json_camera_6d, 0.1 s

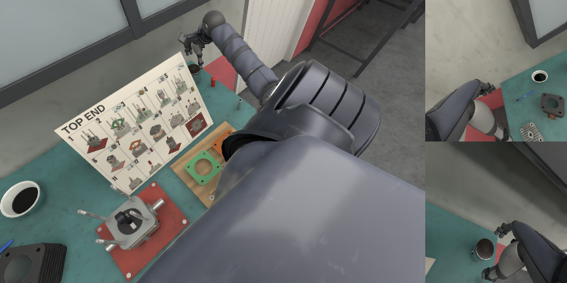R -73 -339 825, -4 48 88, -54 -75 38, 79, tips 15 0 125, 23 94 126, 6 94 125, -10 40 66, -21 39 60. L -545 261 96, 0 48 88, 83 49 -27, 96, tips 15 12 123, 21 -106 124, 4 -106 125, -13 -107 122, -28 -104 102. Base. Head -56 61. Camera 688, 0 -48 -88
{"right": {"position": [-0.073, -0.339, 0.825], "rotation": [-0.842, 0.454, -0.290, -0.537, -0.751, 0.384], "gripper": 0.079, "thumb": [0.015, 0.000, 0.125], "index": [0.023, 0.094, 0.126], "middle": [0.006, 0.094, 0.125], "ring": [-0.010, 0.040, 0.066], "little": [-0.021, 0.039, 0.060]}, "left": {"position": [-0.545, 0.261, 0.096], "rotation": [0.559, -0.728, 0.397, 0.829, 0.491, -0.267], "gripper": 0.096, "thumb": [0.015, 0.012, 0.123], "index": [0.021, -0.106, 0.124], "middle": [0.004, -0.106, 0.125], "ring": [-0.013, -0.107, 0.122], "little": [-0.028, -0.104, 0.102]}, "base": [0.000, 0.000, 0.000], "head": [-0.977, 1.072]}

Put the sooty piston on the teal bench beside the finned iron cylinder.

{"right": {"position": [-0.083, -0.340, 0.856], "rotation": [-0.874, 0.426, -0.232, -0.485, -0.768, 0.418], "gripper": 0.080, "thumb": [0.015, 0.000, 0.125], "index": [0.024, 0.094, 0.126], "middle": [0.006, 0.094, 0.125], "ring": [-0.010, 0.040, 0.066], "little": [-0.021, 0.039, 0.060]}, "left": {"position": [-0.545, 0.261, 0.096], "rotation": [0.560, -0.728, 0.396, 0.829, 0.491, -0.268], "gripper": 0.096, "thumb": [0.015, 0.012, 0.123], "index": [0.021, -0.106, 0.124], "middle": [0.004, -0.106, 0.125], "ring": [-0.013, -0.107, 0.122], "little": [-0.028, -0.104, 0.102]}, "base": [0.000, 0.000, 0.000], "head": [-0.977, 1.072]}
